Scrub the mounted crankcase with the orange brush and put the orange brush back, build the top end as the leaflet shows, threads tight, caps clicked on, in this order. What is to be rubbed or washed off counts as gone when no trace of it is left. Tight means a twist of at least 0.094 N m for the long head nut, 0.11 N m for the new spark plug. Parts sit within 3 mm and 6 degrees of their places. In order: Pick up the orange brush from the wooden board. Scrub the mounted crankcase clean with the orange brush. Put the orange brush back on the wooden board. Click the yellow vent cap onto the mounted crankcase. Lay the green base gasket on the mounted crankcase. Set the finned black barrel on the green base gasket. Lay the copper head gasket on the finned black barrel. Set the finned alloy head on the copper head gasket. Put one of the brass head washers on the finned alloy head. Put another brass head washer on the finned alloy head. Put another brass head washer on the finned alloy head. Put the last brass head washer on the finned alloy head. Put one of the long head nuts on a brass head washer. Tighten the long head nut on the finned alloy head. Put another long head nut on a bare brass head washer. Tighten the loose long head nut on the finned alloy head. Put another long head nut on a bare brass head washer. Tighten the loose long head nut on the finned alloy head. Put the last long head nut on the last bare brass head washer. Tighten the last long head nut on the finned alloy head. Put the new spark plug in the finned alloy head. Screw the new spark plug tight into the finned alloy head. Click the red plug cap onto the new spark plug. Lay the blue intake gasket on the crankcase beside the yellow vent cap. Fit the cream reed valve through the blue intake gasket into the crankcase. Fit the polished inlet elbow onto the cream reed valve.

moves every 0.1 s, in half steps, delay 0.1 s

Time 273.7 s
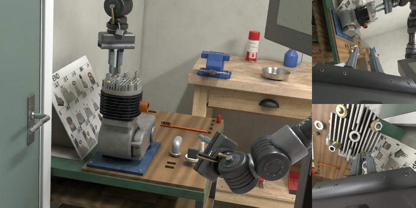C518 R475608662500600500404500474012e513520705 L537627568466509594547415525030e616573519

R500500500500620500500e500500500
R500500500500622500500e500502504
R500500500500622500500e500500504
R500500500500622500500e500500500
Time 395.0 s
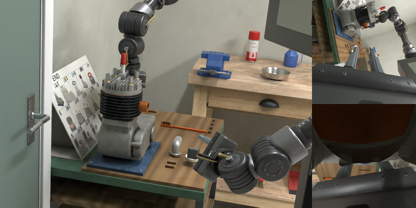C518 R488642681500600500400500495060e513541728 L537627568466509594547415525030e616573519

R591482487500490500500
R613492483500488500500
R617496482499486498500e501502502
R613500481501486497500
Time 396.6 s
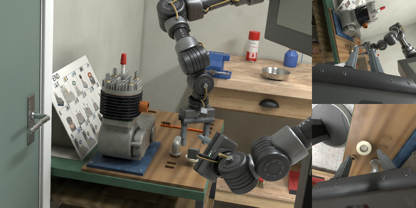C518 R545665655500600501406501465068e520564701 L537627568466509594547415525030e616573519

R498516501
hold
hold
hold
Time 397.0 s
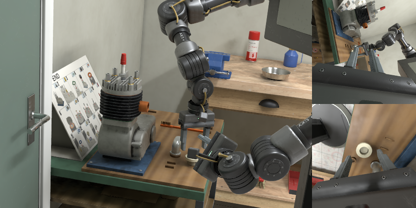C518 R545667655500600501406500465068e520565701 L537627568466509594547415525030e616573519

R500510500
R500524500498500501500
R501538502
R501542502
R500536500
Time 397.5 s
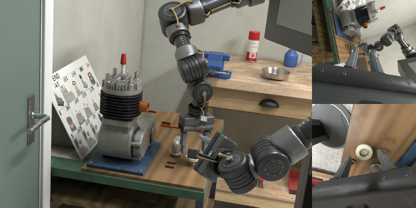C518 R545672655500600500406500465068e522570701 L537627568466509594547415525030e616573519

R500524500
R500512500
hold
hold
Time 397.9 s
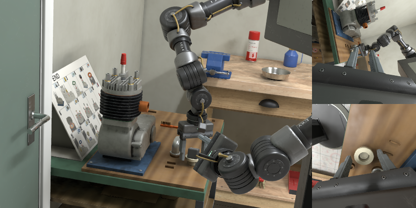C518 R545677655500600500406500465068e523572701 L537627568466509594547415525030e616573519

R500500500500502500474
hold
hold
hold
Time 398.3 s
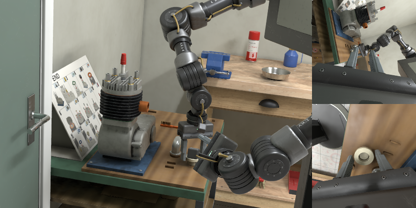C518 R545677655500600500406500466048e523572701 L537627568466509594547415525030e616573519

hold
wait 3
R500486500
R499472503
R493448509500498500500e480460510
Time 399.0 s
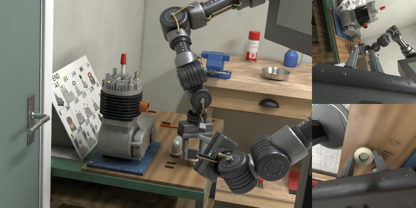C518 R545674655500600500406500465048e522571702 L537627568466509594547415525030e616573519

R486432520500496500500e474446521
R471416537500494500500e468432540
R463414550500494500500e468428557
R453412558500492500500e470422569
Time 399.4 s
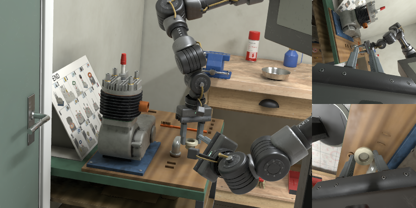C518 R540660661499600499407499462048e517559709 L537627568466509594547415525030e616573519

R452412561500492500500e476422573
R446418556501492497500e482424573
R440426550502492499500
R428438542502492499500
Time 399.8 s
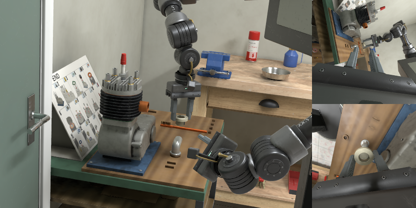C518 R530644672500600499410500457048e513544723 L537627568466509594547415525030e615573519

R418446537500492500500
R405458531500492500500
R397468526500492500500
R391478522500492500500
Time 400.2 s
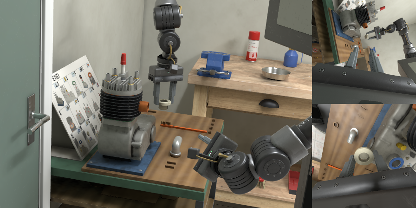C518 R512635679500600500412500452048e513536732 L537627568466509594547415525030e616573519

R387480519500492500500e501472502
R395484516501492502500
R409490513501494502500
R433500510501496502500
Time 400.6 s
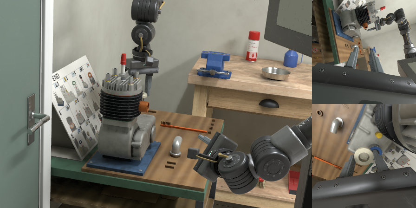C518 R492632682501600500415500448048e513532731 L537627568466509593547415525030e616573518

R454508509
R476516505499498503500
R491520504
R500518500
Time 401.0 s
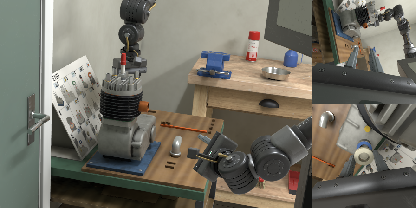C518 R486634683500600499415500447048e513533729 L537627568466509594547415525030e616573518

R502512499
hold
hold
hold
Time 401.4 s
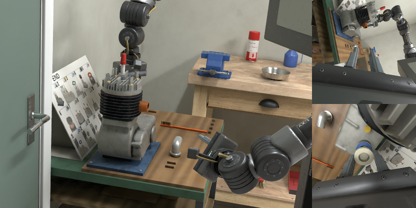C518 R486636683500600499415499447048e513535729 L537627568466509594547415525030e616573518

R501508502502498499500
R499516503
R498522501
R498522501
R500522500
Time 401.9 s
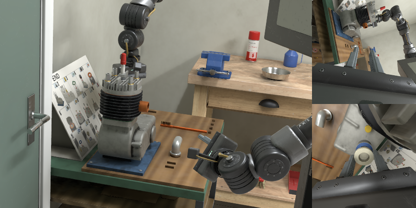C518 R486638683500600500416500446048e513537727 L537627568466509594547415525030e616573518

R503522501
R500520500
R500518500
R500514500
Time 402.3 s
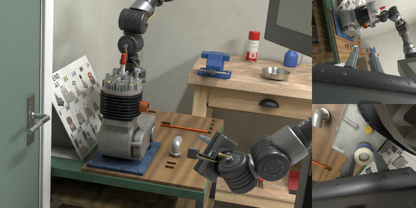C518 R486643683500600500416500446048e513540726 L537627568466509594547415525030e616573518

R500510500
hold
hold
hold
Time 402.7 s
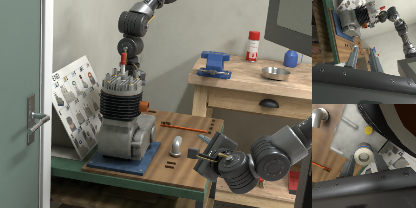C518 R486645683500600500416500446048e513541726 L537627568466509594547415525030e616573518

R501502502499500498512
hold
hold
hold
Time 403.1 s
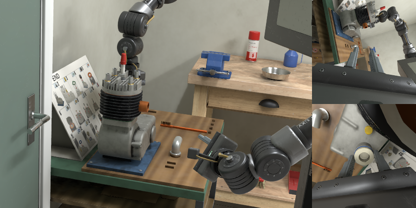C518 R486645683501600500416500446060e513541726 L537627568466509594547415525030e616573518

R502496499
R509478496501504502500
R523458493501510502486
R559454486500524500500e500470522
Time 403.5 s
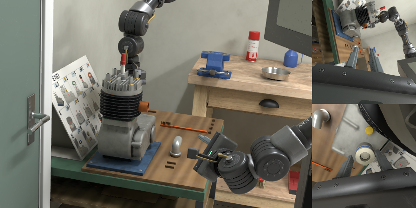C518 R487643683500600500415500447060e513540727 L537627568466509594547415525030e616573518

R593464480499536498500
R611480478499544498500
R613496477502548499500
R609518478502548499500
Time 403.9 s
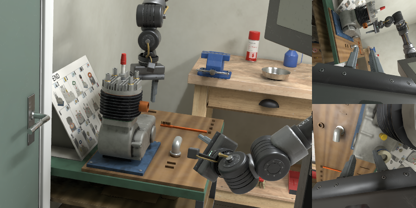C518 R504636679500600500405500469046e513537731 L537627568466509594547415525030e616573519

R606536475499546498500
R602552477499546498500e504552475
R597560479499546498500
R570572487499542498500
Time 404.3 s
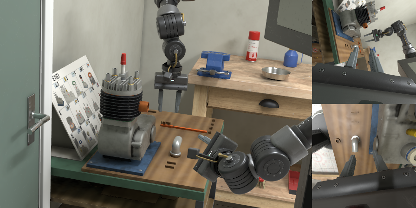C518 R524644675500600500400500500046e513545728 L537627568466509594547415525030e616573519

R540580492499536498500
R514570497500524500500
R504548499
R500526500
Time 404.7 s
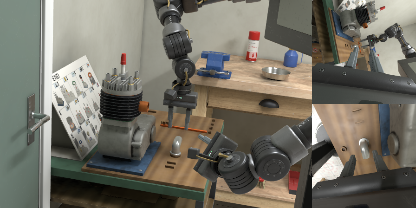C518 R531657673500600500402500521046e516557724 L537627568466509594547415525030e616573519

R501516502500500500500
hold
R500502500
hold
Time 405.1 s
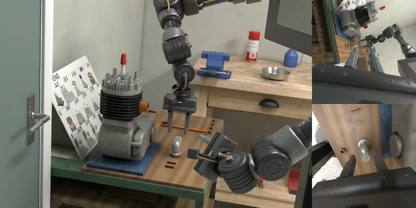C518 R531660673500600500402500522046e517560724 L537627568466509594547415525030e616573519

hold
R500506500
R500516500
R500532500
R501546502e507522491
R501554502e511530489
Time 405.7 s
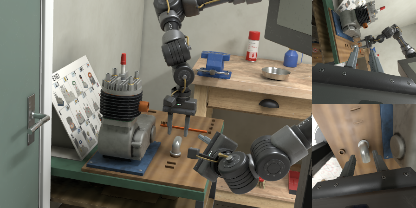C518 R531664673500600500402501522046e518563723 L537627568466509594547415525030e616573519

R501556502
R500544500
R500532500
R500516500
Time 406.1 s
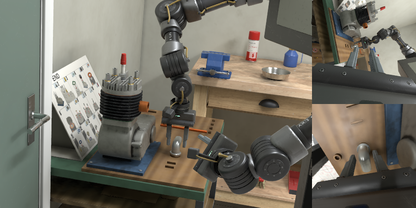C518 R531674673501600500402501521046e520569722 L537627568466509594547415525030e616573519

hold
hold
R498498501500500500460
R498498501500500500460
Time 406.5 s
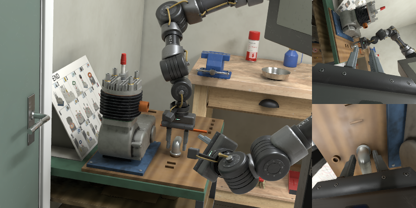C518 R531676673500600500402500522046e520569722 L537627568466509594547415525030e616573519

R500500500500500500460
R500500500500500500461
hold
hold
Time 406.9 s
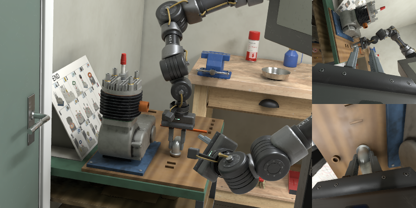C518 R531675673501600500402501522028e520569722 L537627568466509594547415525030e616573519

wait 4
R500486500
R500468500
R500440500
R496420501e479446508
R476404505e476428515
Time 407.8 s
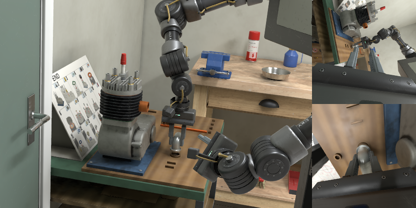C518 R531668673500600500402500522028e518563724 L537627568466509594547415525030e616573519

R454402513
R432402517
R424406520
R418410520
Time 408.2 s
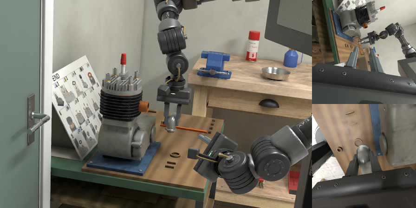C518 R522649675500600500402500521028e514548729 L537627568466509594547415525030e616573519

R416418521
R408428522
R402442524e498450511
R400456525e496460501
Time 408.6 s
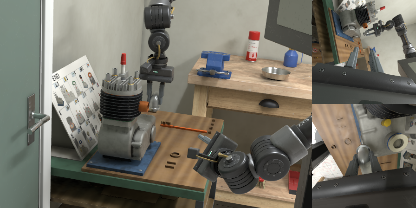C518 R505634680501600500402501521028e513537734 L537627568466509594547415525030e615573519

R407470524501500502500e495472493
R426488519e499486492
R447498513e498496490
R474512505
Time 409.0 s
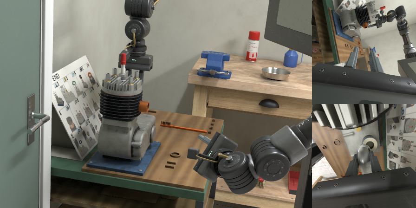C518 R488629684501600500402501522028e513534732 L536627568466509593547415525030e615573519

R490518502
R498516501
R501512502
R501506502
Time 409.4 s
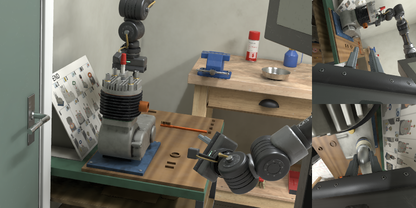C518 R486632684500600500402500521028e513535731 L537627568466509594547415525030e616573519

hold
hold
R502500499
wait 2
R500508500
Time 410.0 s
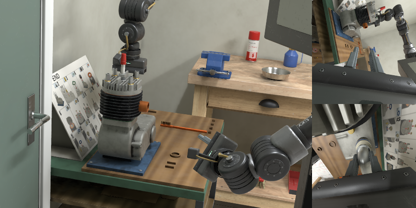C518 R486633684500600500402500522028e513536731 L537627568466509594547415525030e616573519

R500516500500498500500
R501522502
R500520500
R500520500
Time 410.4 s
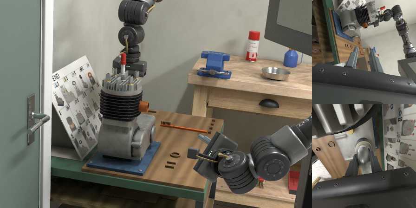C518 R486636684500600500402500521028e513538731 L537627568466509594547415525030e616573519

R502520499
R500520500
R500522500
R500526500
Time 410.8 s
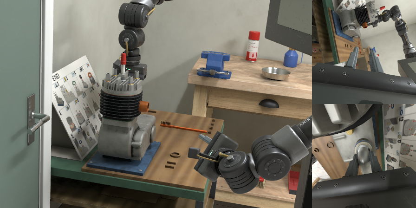C518 R486638684499600500402499521028e513540730 L537627568466509594547416525030e615573519

R500528500
hold
hold
R500522500
R500518500
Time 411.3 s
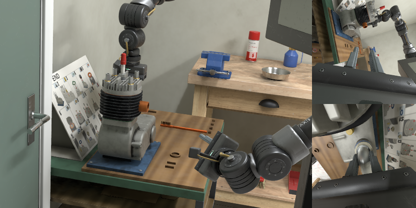C518 R486638684499600500402499521028e513540730 L537627568466509594547416525030e615573519

R500510500
R500500500
R500496500
R499492498
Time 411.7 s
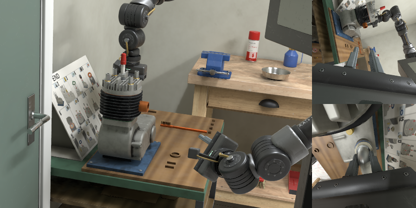C518 R486638684499600500402500521028e513540731 L537627568466509594547416525030e616573519

hold
hold
R499492498500498500514
hold
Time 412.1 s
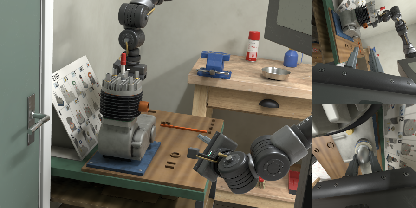C518 R486638684500600500402500521028e513540731 L537627568466509594547415525030e616573519

hold
hold
hold
R501494502
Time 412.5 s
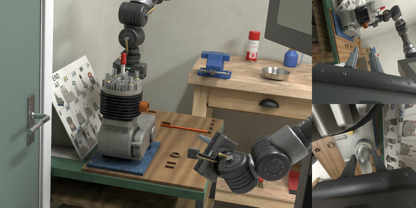C518 R486637684500600500402500520042e513539731 L537627568466509594547415525030e616573519

R501484502
R501466502
R505452502
R516442509e503460525
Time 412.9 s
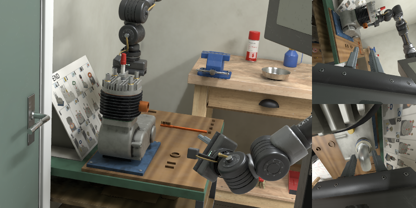C518 R486633684500600500402500520042e513537732 L537627568466509594547415525030e616573519

R533442520e505458537 Le500502500
R554444535e510458554 Le500504500
R568448545e516450560
R576452548e519450563
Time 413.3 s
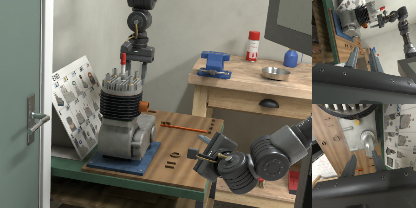C518 R495620690499600500402499520042e515527742 L537627568466509594547415525030e616573519

R573458545
R558468534
R536480523e512480526
R517490511
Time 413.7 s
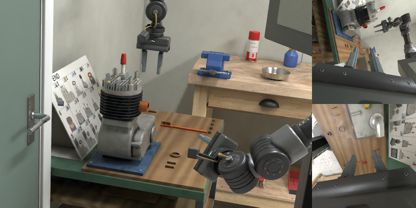C518 R506614697499600500402499520042e518522751 L537627568466509594547416525030e616573519

hold
hold
hold
hold
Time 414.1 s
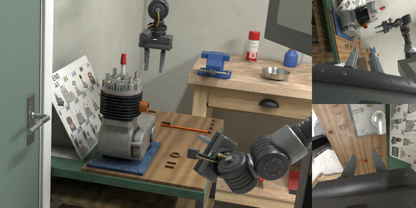C518 R507613697500600500402500520042e519520752 L537627568466509594547415525030e616573519

hold
hold
hold
hold
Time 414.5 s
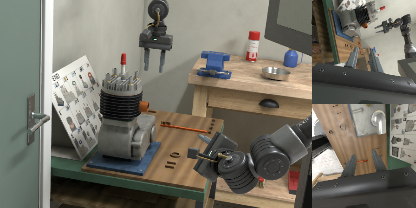C518 R507613697500600500402500520042e519520752 L537627568466509594547415525030e616573519

hold
hold
hold
hold
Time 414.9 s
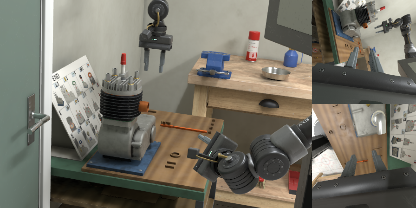C518 R507613697500600500402500520042e519520752 L537627568466509594547415525030e616573519

done
